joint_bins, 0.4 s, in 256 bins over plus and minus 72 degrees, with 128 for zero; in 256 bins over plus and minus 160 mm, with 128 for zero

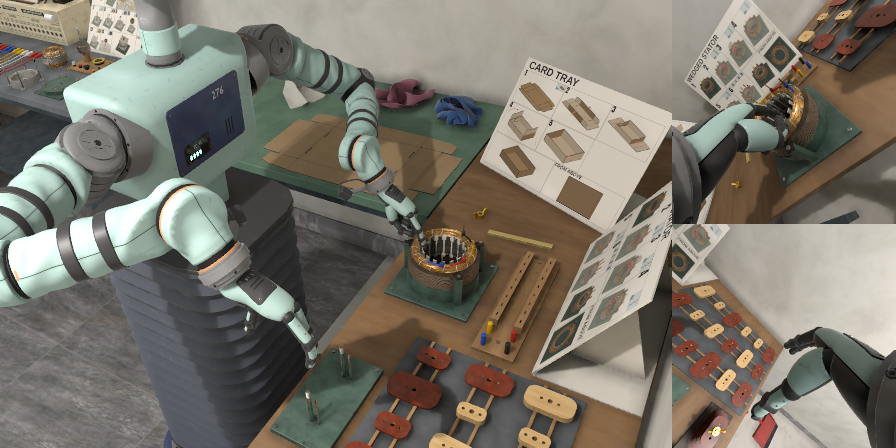R joints 52 88 -35 120 98 -86 73, 457 -324 1166, 0 0 -100, 100 0 0, 81, tips 13 -10 103, 18 89 104, 3 90 105. L joints 15 57 -46 132 39 -93 97, 350 224 905, 0 0 -100, -100 -6 0, 0, tips 28 -65 79, 24 -92 102, 4 -34 54. Torso joints 344. Base. Camera 835 -728 1765, -45 65 -61, 85 52 -7

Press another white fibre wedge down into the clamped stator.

128 128 128 129 128 128 128 255 128 128 128 128 128 128 128 128 128 130 123 127 125 127 126 128 0 128 128 128 128 128 128 128 128 128 128 128 128 128
